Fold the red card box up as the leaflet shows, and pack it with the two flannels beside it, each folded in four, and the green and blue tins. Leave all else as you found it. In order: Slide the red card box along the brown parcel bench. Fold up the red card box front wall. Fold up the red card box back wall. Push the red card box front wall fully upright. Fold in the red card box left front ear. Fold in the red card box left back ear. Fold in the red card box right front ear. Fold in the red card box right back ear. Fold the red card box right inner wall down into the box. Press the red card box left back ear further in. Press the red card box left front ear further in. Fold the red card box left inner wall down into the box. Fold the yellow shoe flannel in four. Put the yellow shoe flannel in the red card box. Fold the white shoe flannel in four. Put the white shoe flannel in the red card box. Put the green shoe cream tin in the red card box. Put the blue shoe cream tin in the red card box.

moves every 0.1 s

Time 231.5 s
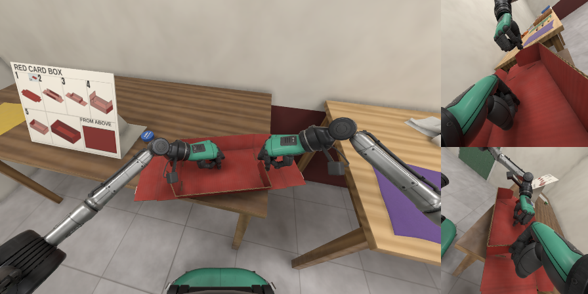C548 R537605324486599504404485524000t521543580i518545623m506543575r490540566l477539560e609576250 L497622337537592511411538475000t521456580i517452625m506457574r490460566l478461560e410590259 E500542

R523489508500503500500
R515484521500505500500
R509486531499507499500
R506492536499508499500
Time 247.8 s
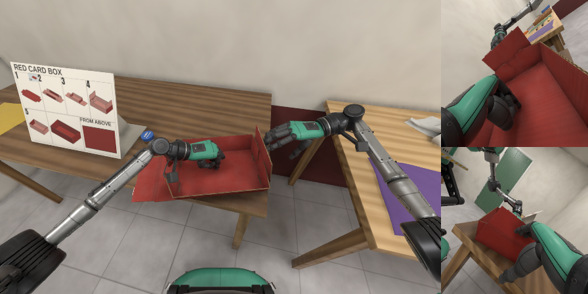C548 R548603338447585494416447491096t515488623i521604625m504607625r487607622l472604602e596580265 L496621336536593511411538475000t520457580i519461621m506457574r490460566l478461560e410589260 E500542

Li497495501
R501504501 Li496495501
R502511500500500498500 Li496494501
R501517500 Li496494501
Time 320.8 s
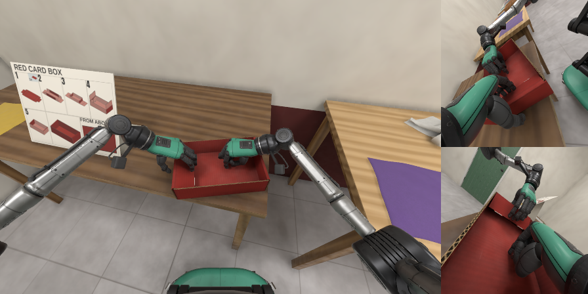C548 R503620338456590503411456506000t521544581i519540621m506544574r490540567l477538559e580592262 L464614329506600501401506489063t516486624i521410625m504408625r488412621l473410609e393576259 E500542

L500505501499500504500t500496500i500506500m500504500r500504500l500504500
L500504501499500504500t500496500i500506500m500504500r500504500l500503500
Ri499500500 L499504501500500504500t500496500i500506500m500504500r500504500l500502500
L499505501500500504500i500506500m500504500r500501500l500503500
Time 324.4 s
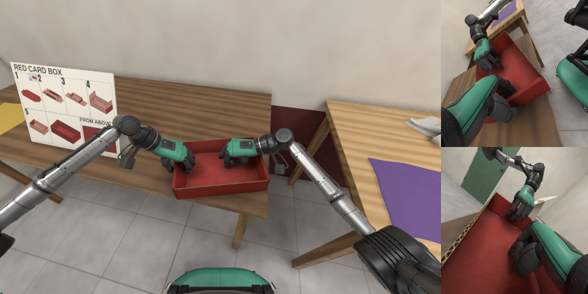C548 R503620338456590503411456506000t521544580i519539621m506544574r490540567l477538559e580592262 L463617328495600499401495489023t515466623i521429625m504428625r488420621l472431609e395576262 E500542

Lt501493498i500507499m500503500l500501500
Ri498502501 L499500501500500499500t501492497i500508498r500502500
L499500501500500498500t501491497i500509498m500504499
L499500501500500498500t501490497i500510498r500502500l501501500
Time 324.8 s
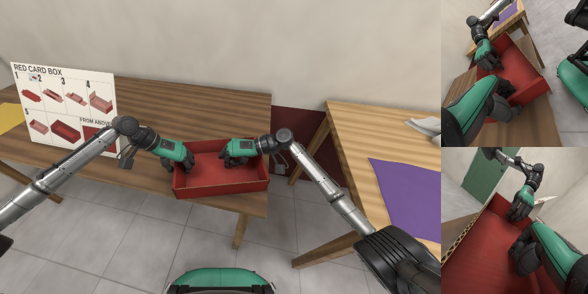C548 R503620338456590503411456506000t521544580i519540621m506544574r490540567l477538559e580592262 L463617328497600500401497489021t516465623i521430625m504429625r488422621l472432609e394576261 E500542

L499500502500500498500t501489497r500502500
L499500502500500498500t501488496i500510498m500504499r500502500
R499508501i498503501 L499499501500500497500t501486495i499511497m500505499r500502500l500501500
L499499501500500497500t501485495i499512497r500502500
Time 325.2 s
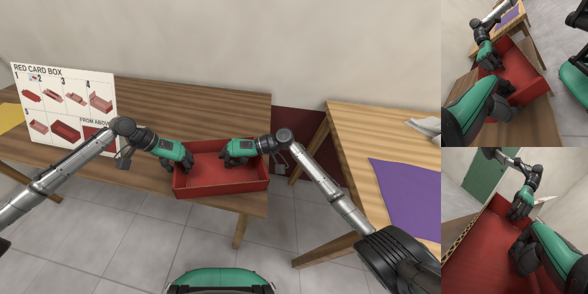C548 R503620338456590503411456506000t521544580i519540621m506544574r490540567l477538559e580592262 L463617328500600500401500489020t516464623i521430625m504430625r488425621l473433609e394576260 E500542

Ri498504501 L499500501500500497500t501484494i499513496r500502500
Ri497506502 L498499501500500497500t502483494i500514497m501506499r500503500
L498499501500500497500
L499499501500500497500t502482493i500515496m500507498r500503500l500501500
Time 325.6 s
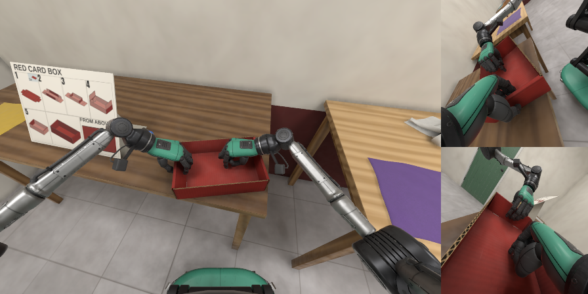C548 R503620338456590503411456506000t521544581i518541621m506544574r490540567l477538559e580592262 L463617328505600500401505489019t516464623i521430626m504430626r488428621l473433609e393576259 E500542

L499499500500500497500t502480492i499517495m500509497r500503500
L499499500500500497500
Ri498504501 L499499501501500497500t503478491i499517495r500503499l500501500
L499499501501500496500t503477490i500518495r500503499
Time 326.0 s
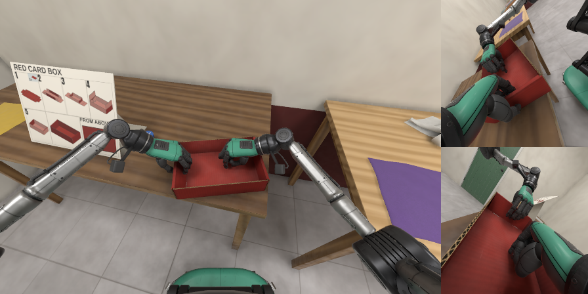C548 R503620338456590503411456506000t521544581i518542621m506544574r490540567l477538559e580592262 L463616328509600501401509489018t515464623i521431626m504431626r488431621l472434609e393576257 E500542

Ri498503501 L499499501500500496500t503476489i500518494
Ri497504502 L498499501500500497500t503474489i500519494m500509497r500502500l501502500
L499499500500500497500
Ri498502501 L499499500500500497500t504473487i499520493m500510496
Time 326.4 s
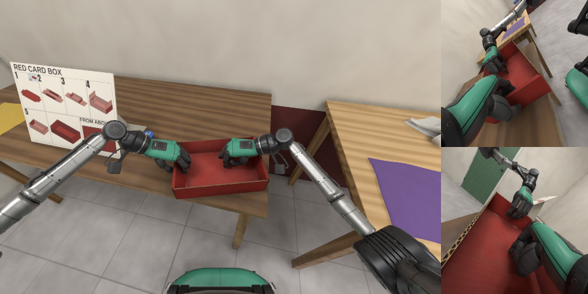C548 R503620338456590503411456506000t521544581i518542621m506544574r490540567l477538559e580592262 L462616328514599501402514490017t515463623i522432626m504431625r488431621l473434610e392577256 E500542

Ri499501501 L499499500500500497500t504472486r500503499l500503499
Ri499500500 L499499501500500497500
R500508500i499499500 L499499501t504470485i499521493
L499498500500499498500
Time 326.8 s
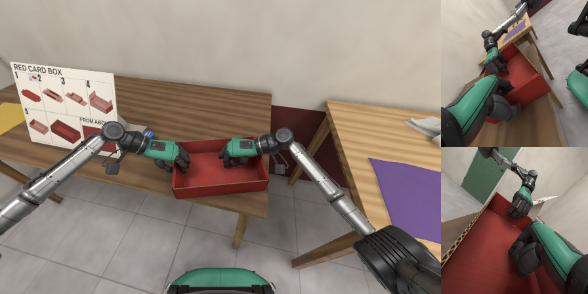C548 R503620338456590503411456506000t521544581i518541621m506544574r490540567l477538559e580592262 L462616328517599501402517490014t515462622i521434625m504433625r488432621l472435609e392577255 E500542

L499498500500499497500t504469484i499521493m501510497r500503500
L500498501
hold
Ri499501500 Lt505470484i499519493r500503500l501503500
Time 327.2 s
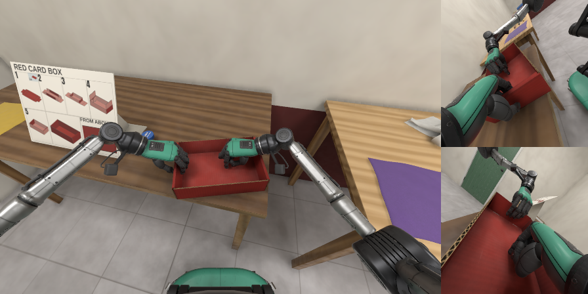C548 R503620338456590503411456506000t521544580i519540621m506544574r490540567l477538559e580592262 L462617328519598501402519490008t515460622i521438625m504437624r488435621l472435609e392577254 E500542

hold
Ri499502500
Lt505470484m500505498r500503499l500503499
hold
hold
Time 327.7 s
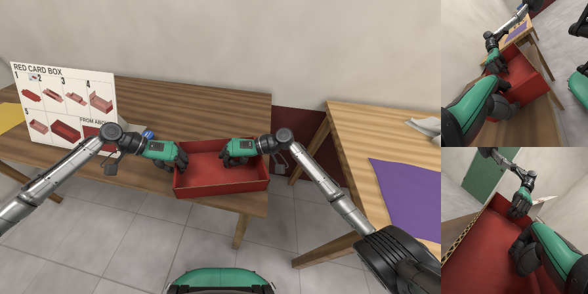C548 R503620338456590503411456506000t521544581i519541621m506544574r490540567l477538559e580592262 L462617328519598501402519490004t515458622i520440624m504439624r488438620l473437609e392577254 E500542

Li500516494
hold
Ri499501501
Ri499500501 Lm500505499r500502500
Ri500499500
Ri500498499
Lr500503499
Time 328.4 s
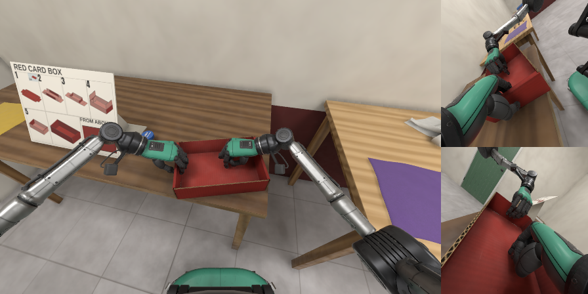C548 R503620338456590503411456506000t521544581i519540621m506544574r490540567l477538559e580592262 L462617328519598501402519490004t516458622i521440625m504439624r487438621l473437609e392577254 E500542

L502499501500500501500
L502499501500500503500
L502500501500500504500
L502501501500499505500
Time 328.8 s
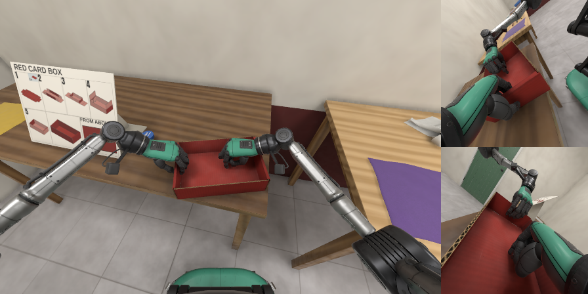C548 R503620338456590503411456506000t521544581i519540621m506544574r490540567l477538559e580592262 L462617328514599501402515490004t516458622i521440625m504439624r487438621l473437608e392577255 E500542

L503501501500499506500
L502502501499500506500
L502504501499500506500
L502505501499500507500
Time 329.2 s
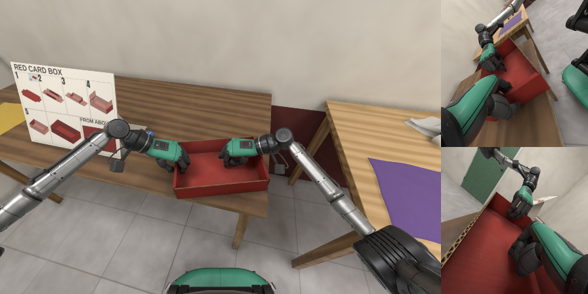C548 R503620338456590503411456506000t521544581i519540621m506544574r490540567l477538559e580592262 L462617328507600501401507490004t516458622i521440625m504439624r487438620l473438608e393576258 E500542

L503506501499500507500
L503507501499500507500
Ri500498499 L502508501499499507500
R500509500 L502509501498500507500
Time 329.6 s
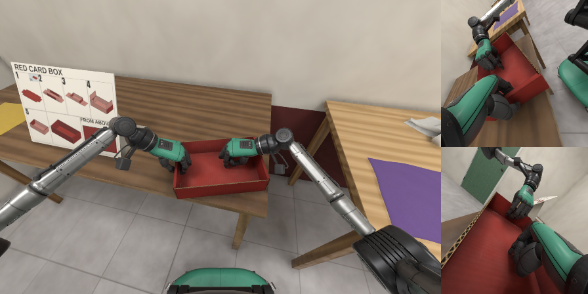C548 R503620338456590503411456506000t521544581i519540621m506544574r490540567l477538559e580592263 L462617329497600500401497489004t516458622i521440624m504439624r487439620l473439608e394576260 E500542

L502510501498500507500r501503499l500500501
Ri500498499 L502511501498500507500
L502512500499500507500t504470483i499517493m500506497r500502500
L502512500499500507500
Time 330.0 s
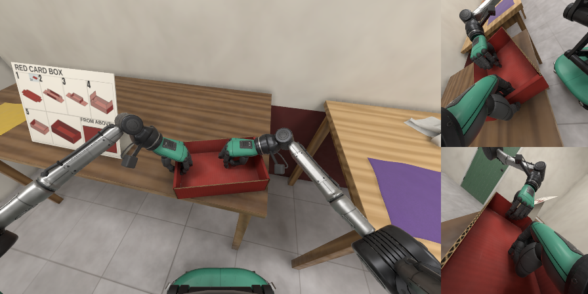C548 R503620338456590504411456506000t521544581i519540621m506544574r490540567l477538559e580592263 L462617329488599500401488489004t516459622i520441624m504440623r488440620l473439609e396575263 E500542

L501513500498500506500l500502500
Ri500497499 L501513501498500505500
L500513501
hold
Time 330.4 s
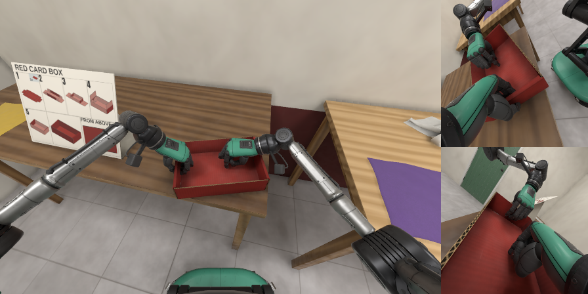C548 R503620338456590504411456506000t521544580i519540621m506544574r490540567l477538559e580592263 L463617329484599499402484490004t516460622i520442623m504441623r488440620l473440609e397575265 E500542

Ri500498499 Lr500502500
hold
Ri500499499
Lt504468483r501503499
Ri499500500
hold
Lt503475488i500512496m500503499r500502500
L499511500t501491497i500504499m500501500r500501500
